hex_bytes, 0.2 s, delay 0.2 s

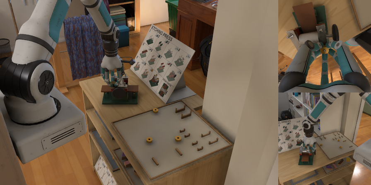R -130 716 1175, 0 100 0, -90 0 -44, 22, tips 0 -19 147, 18 -7 147, 11 15 148, -11 16 148, -19 -5 148. Base. Camera 842, 0 55 83, 100 1 0

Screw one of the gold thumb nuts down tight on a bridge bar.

8008008007FD7FCD00F718008188067E480D7FB7F27F17FB81A7F27F981F8017FD800800800
